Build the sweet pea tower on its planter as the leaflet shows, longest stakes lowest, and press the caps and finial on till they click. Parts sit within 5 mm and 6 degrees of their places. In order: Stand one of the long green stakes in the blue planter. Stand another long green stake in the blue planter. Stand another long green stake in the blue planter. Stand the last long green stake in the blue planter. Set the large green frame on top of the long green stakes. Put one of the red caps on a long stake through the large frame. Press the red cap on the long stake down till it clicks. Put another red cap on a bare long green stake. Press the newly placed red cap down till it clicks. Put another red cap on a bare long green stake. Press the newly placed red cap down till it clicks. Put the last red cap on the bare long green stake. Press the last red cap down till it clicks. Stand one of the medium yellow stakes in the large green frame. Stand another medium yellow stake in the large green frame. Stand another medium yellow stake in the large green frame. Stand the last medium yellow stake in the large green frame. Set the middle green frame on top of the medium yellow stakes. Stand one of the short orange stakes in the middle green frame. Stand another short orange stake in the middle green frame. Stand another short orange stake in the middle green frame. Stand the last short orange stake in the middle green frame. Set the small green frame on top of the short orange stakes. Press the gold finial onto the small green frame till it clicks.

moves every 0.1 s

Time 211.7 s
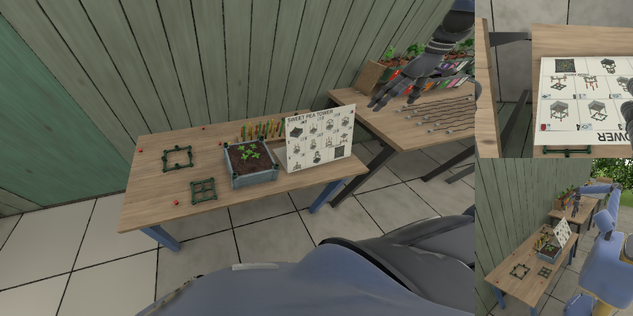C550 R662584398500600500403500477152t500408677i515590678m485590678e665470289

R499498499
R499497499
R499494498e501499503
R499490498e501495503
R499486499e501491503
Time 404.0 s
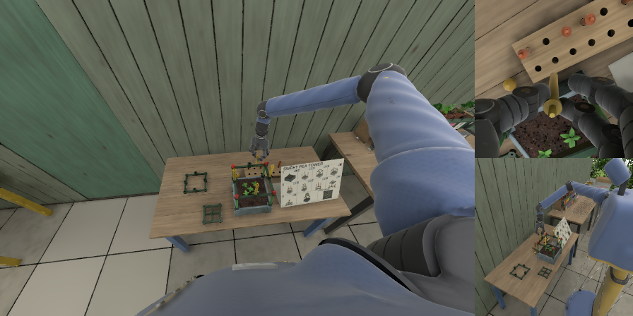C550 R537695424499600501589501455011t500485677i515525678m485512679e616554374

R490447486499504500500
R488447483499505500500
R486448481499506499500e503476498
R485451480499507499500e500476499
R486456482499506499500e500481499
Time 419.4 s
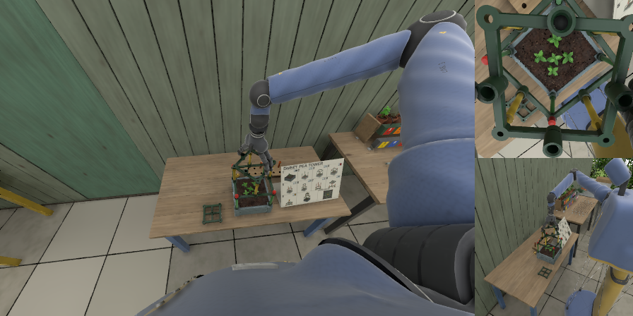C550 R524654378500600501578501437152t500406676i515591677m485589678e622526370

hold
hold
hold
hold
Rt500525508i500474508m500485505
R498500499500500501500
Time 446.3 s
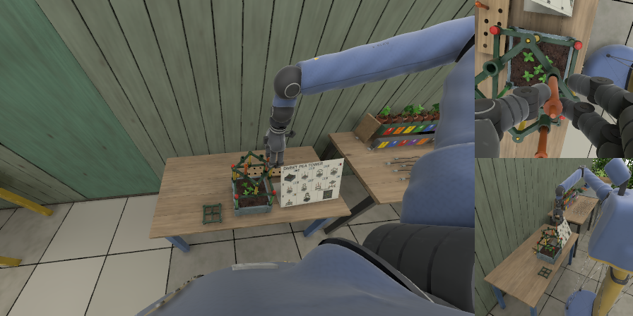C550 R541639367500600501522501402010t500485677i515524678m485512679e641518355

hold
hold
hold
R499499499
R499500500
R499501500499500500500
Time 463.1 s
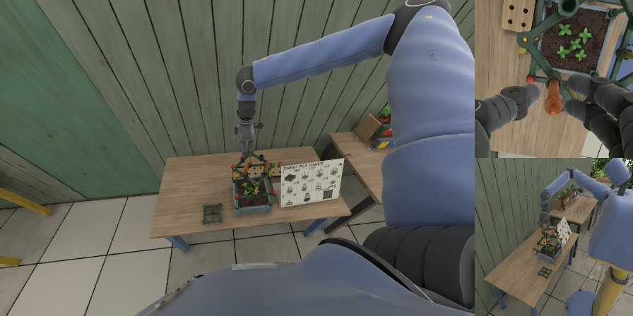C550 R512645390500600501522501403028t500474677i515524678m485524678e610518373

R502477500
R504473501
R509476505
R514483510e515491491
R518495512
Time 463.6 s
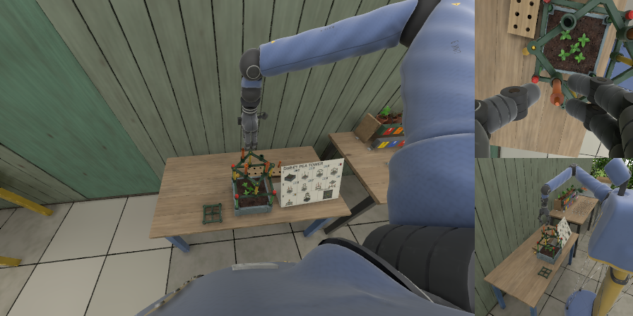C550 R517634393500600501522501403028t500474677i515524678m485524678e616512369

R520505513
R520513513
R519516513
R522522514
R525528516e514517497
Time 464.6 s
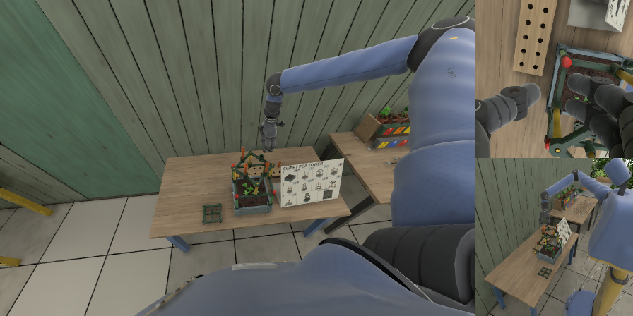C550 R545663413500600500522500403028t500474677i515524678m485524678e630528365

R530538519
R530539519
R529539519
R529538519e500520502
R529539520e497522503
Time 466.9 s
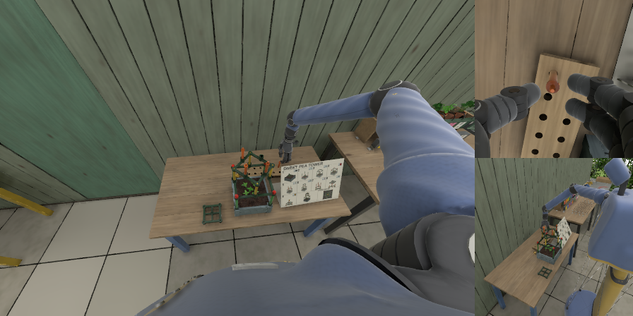C550 R586721441500600501522501403028t500474677i515524678m485524678e628564367

hold
hold
R499505499500500499500
R499512499
R499521500
R500526500
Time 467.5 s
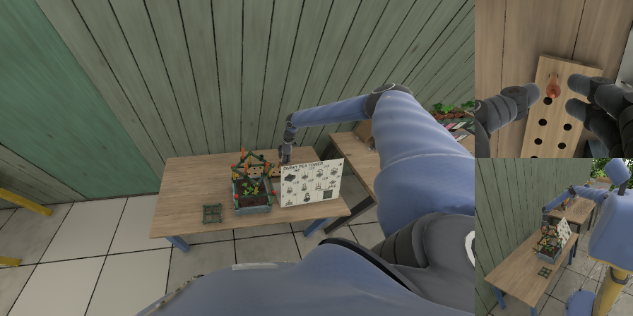C550 R586727441501600500522500403028t500474677i515524678m485524678e625568368

R500524498
R499515499
R500505499
hold
R499498498
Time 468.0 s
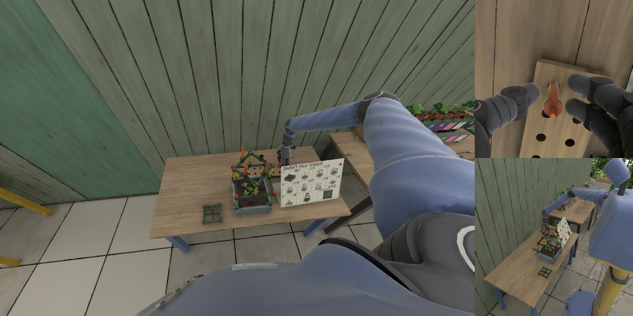C550 R586735441501600500522500403028t500474677i515524678m485524678e623573368

hold
Rt500511500m500489500
Rt500512500m500487500
Rm500488500
R500498499
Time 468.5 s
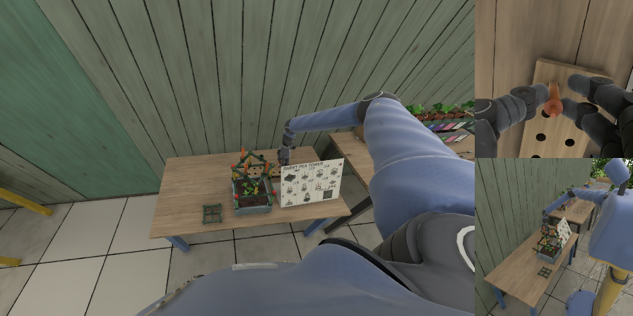C550 R586736441501600500522500403013t500484677i515524678m485514678e623574368

Rt500504500m500494499
Rt500505499m500491498
Rt500507498m500489497
Rt500508497m500487496
Rt500509496m500486494
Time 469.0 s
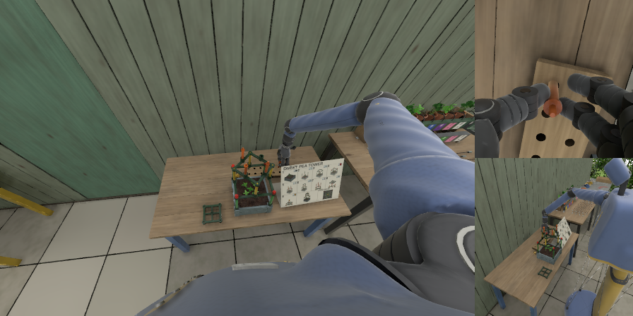C550 R586735441501600500522500403011t500485677i515524678m485512679e623573368

Rt500510496m500485493
hold
hold
R499492499
R499483498
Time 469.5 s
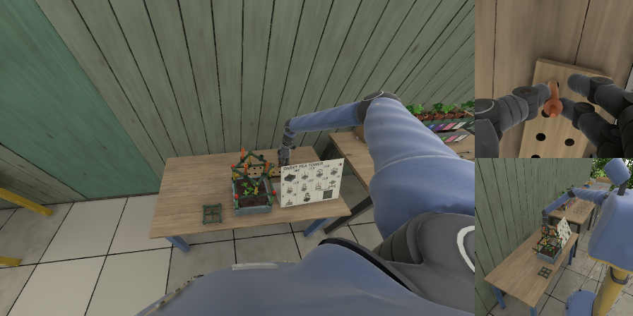C550 R586735441501600500522500403010t500485677i515524678m485512679e623573368

R498470497
R496458496e509475499
R493451493
R490449489
R486451486
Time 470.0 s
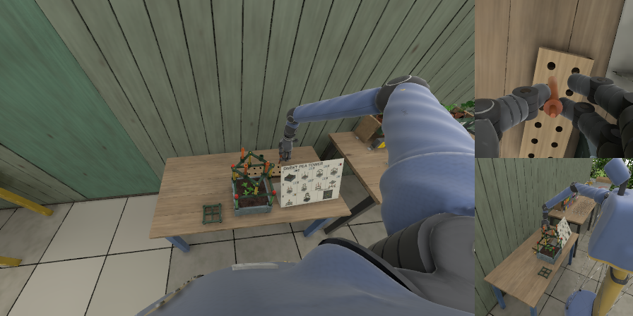C550 R584716439501600501522501403010t500485677i515524678m485512679e632558365

R483452483
R480454480
R478456478
R477458476
R476457476e503478497
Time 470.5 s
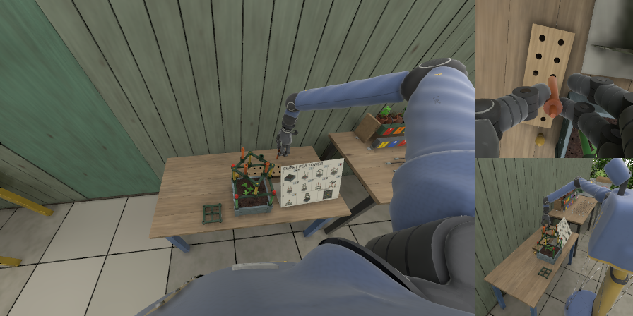C550 R574690429501600502522501403010t500485677i515524678m485512679e639546361

R476458476e500478499
R476458476e501480498
R475457476499501500500
R476459474
R476458475
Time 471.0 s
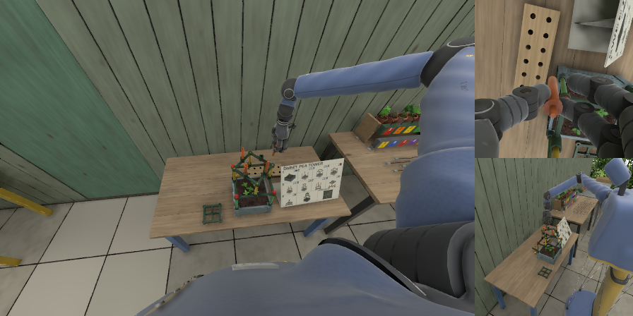C550 R560665415501600502522501402010t500485677i515524678m485512679e641534358

R476458476
R475458476e494481501
R475458476e493479501
R477460477e493482501
R479464479e493483501
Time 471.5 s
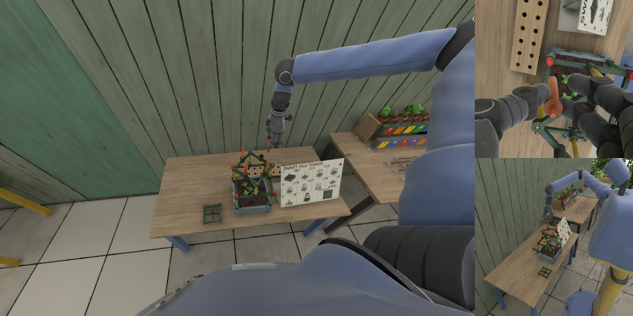C550 R548643402501600502522501402010t500485677i515524678m485512679e639523358

R483473484e491480501
R488481488e491478500
R490485490e495484499
R490488490e497492500
R490493489
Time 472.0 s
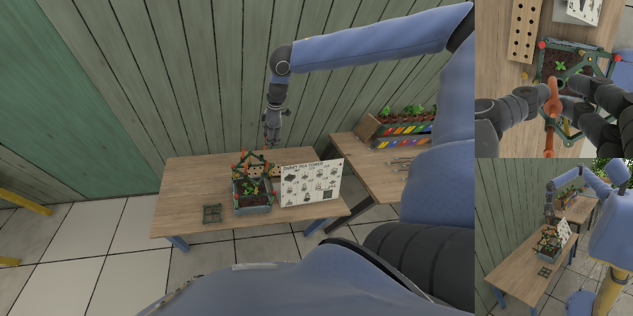C550 R541633396501600501521501402010t500485677i515524678m485512679e636513358

R490499490
R492507492
R495512495
R497513497
R499510498
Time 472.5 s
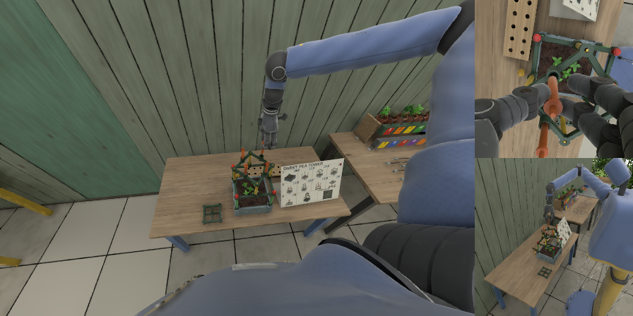C550 R538637393501600500522500402010t500485677i515524678m485512679e633515360

R499505498
hold
hold
hold
R499499499
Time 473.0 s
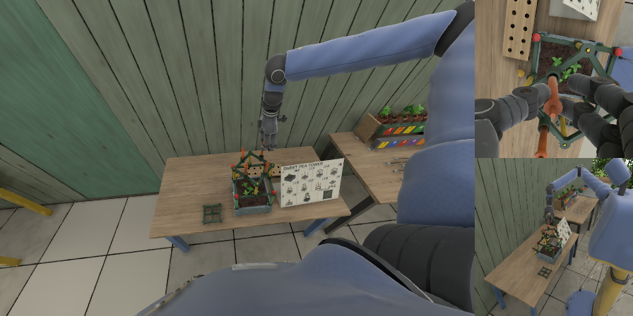C550 R538639393501600500522500402010t500485677i515524678m485512679e633516361

R499502499499500501500
R499504499498500501500
R500504499
R499503499
R499503498
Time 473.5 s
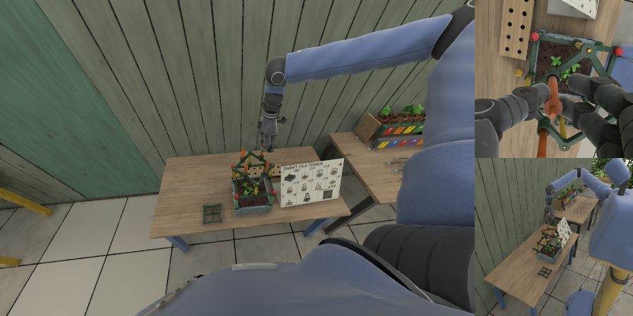C550 R538642393500600498522499402010t500485677i515524678m485512679e633518361

R499503498
R499503499
R499504499
R499504498
R499504498e501501500
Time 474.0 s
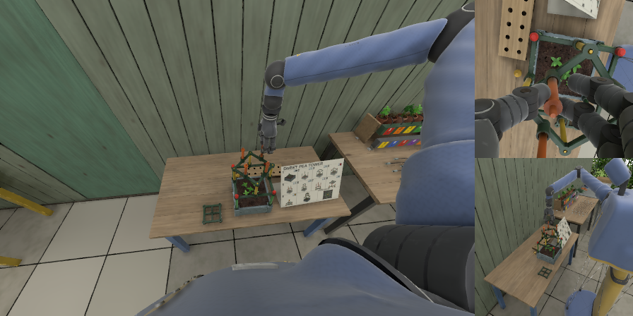C550 R538644393500600499522499402010t500485677i515524678m485512679e633520361

R499503499
R499503499
R499504498
R499503498
hold
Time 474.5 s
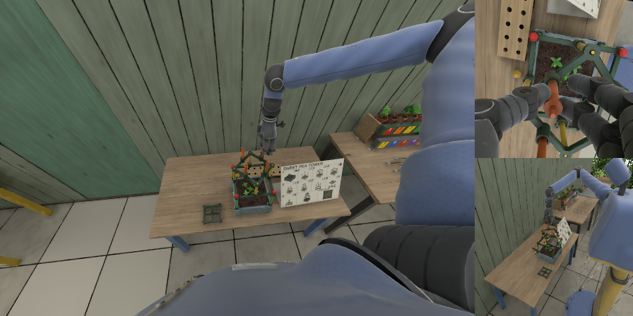C550 R538647393500600499522499402010t500485677i515524678m485512679e632520362

hold
Rt500482499m500512499
Rt500486497m500511498
Rt500487496m500511498
Rt500494499m500510500
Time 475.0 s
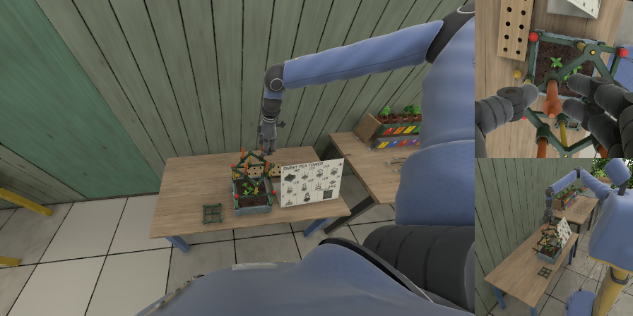C550 R538647393500600499522499402029t500471674i515524678m485522677e632520362

Rt500500502m500505501
Rt500503503m500502502
Rm500499501
hold
hold
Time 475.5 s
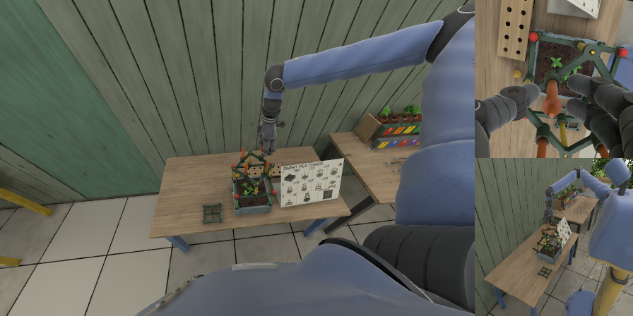C550 R538647393500600499522499402029t500473677i515524678m485525678e632520362

Rt500501500
hold
hold
R499492499t500491500i500509500m500508500
R498484498t500483500i500518500m500517500
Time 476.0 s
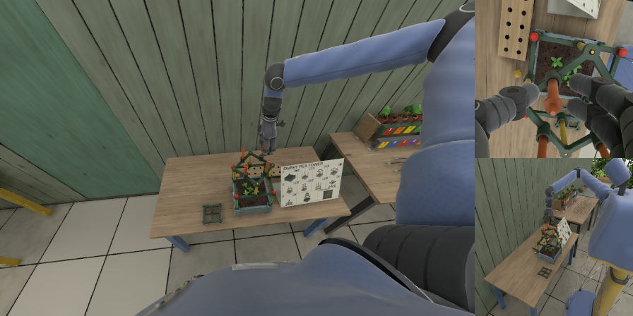C550 R538645393500600499522499402036t500470677i515528678m485528678e633520362

R494472495t500476500i500524500m500524500
R488463491t500474500i500527500m500527500
R477463486t500473500i500528500m500528500e487479502
R467470481t500472500i500528500m500528500e479480507
R459481478t500479499i500520499m500520499e468477511
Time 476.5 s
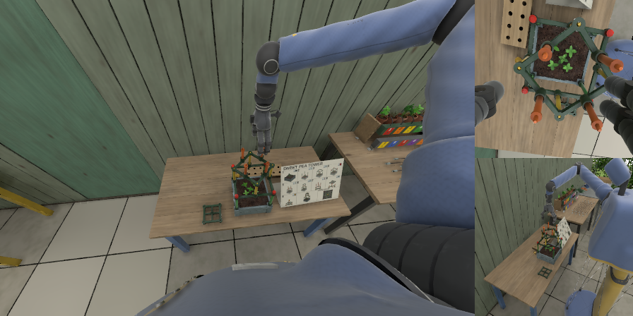C550 R528629388500600499522499402110t500433677i515565679m485565679e627510362

R456493475500500499500t500488499e461476513
R455501474e460487516
R457509474t500499500i500502500e465508519
R459518476500500501500m500501500
R463527477
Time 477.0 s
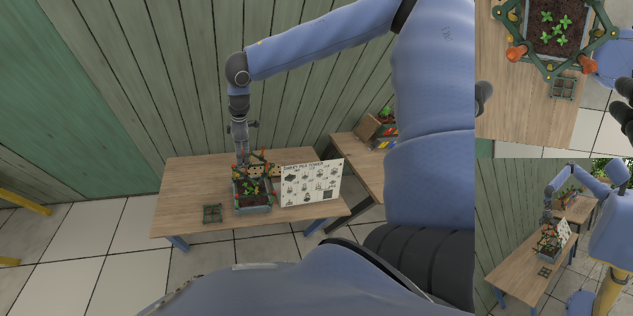C550 R503634373501600500521499402133t500422676i515577678m485576678e604506372

R467533480
R471538482
R474541484e468528515
R475543485
R476543486501500500500
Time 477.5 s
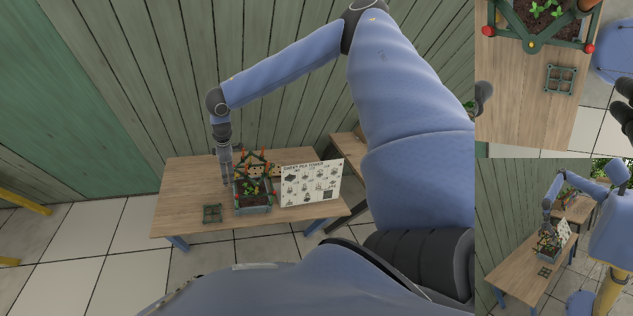C550 R488656365501600499521499402133t500421676i515577678m485577678e583520382

R477543486
R477543486
R476543486e469535507
R476542485e469534505
R476543485501500501500e469536503
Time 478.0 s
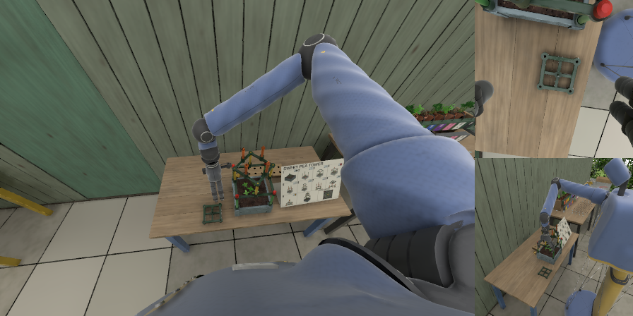C550 R475681357501600500521500402133t500421676i515577678m485577678e564539387

R477543486e471536502
R476541486
R478539487
R481537487
R486525491
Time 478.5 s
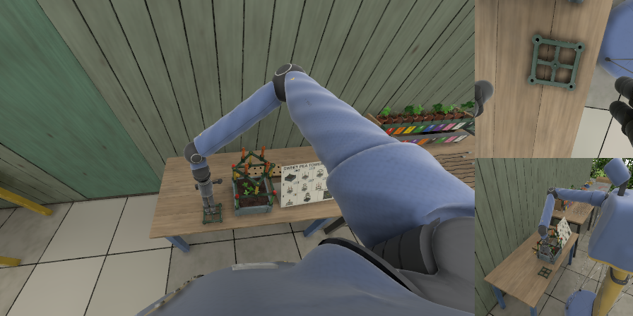C550 R464704350501600500521500402133t500421676i515577678m485577678e548559387

R491514494
R496506497
hold
hold
hold
hold
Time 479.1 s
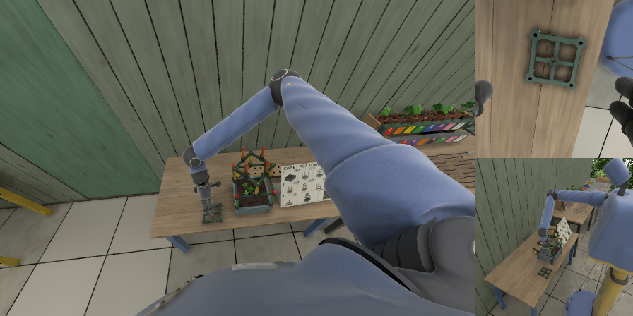C550 R462706350501600500521500402133t500421676i515577678m485577678e545563386

R498499500
R497499500 B498499500
R497499501 B497498500
R497498501 B496497500
R496498502 B496497500
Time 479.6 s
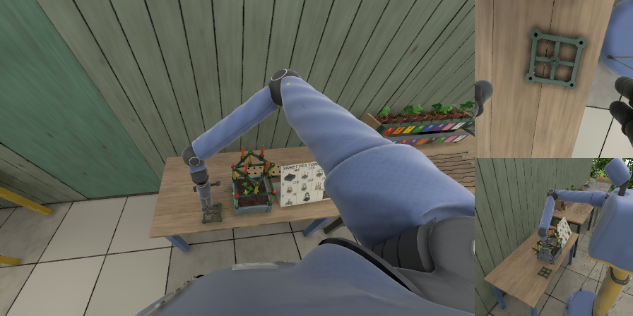C550 R461706351501600500521500402133t500421676i515577678m485577678e545562386

R495499503 B495497500
R493499504 B494496500
R493499504e493497499 B493495500
R493499505e493497499 B492495500
R492499506e497499500 B492495499
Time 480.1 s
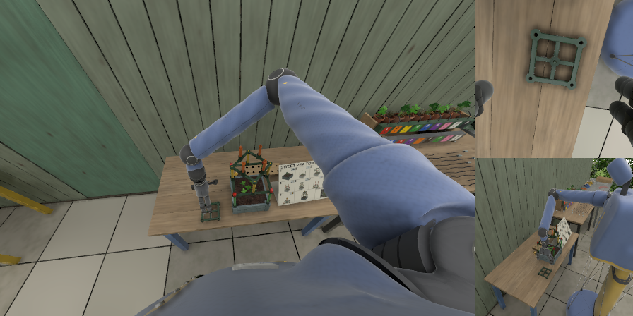C550 R459707353501600500521500402133t500421676i515577678m485577678e542562385

R492499506e498501500 B491494499
R491498508e496503499 B490493500
R490498508e495502499 B490493500
R490499507 B490493500
R489499508 B489492500
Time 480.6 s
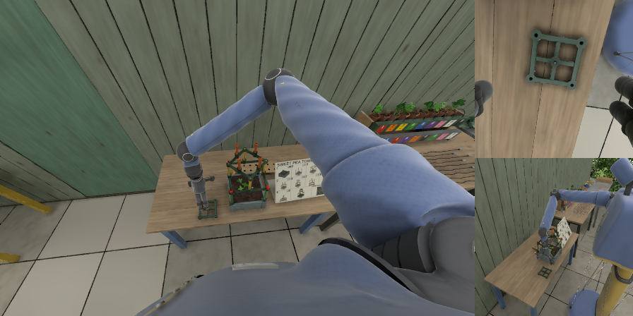C550 R453707358501600500521500402133t500421676i515577678m485577678e539562385

R489499508 B488492500
R489499509 B487492500
R489499509 B487492500
R488499510 B487491500
R487499510 B487491500
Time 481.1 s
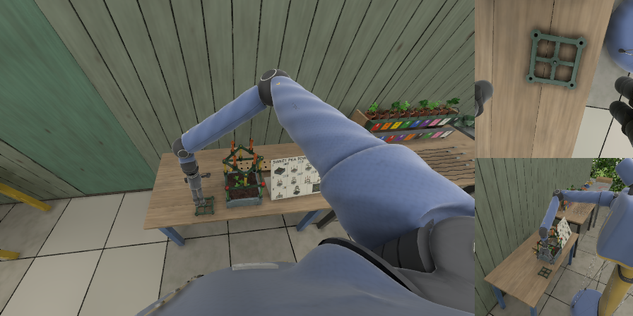C550 R447707364501600500521500402133t500421676i515577678m485577678e535562385

R487499510 B487491500
R487499510 B486491499
R487498511 B486490500
R487498510 B486490500
R487499510 B486491500
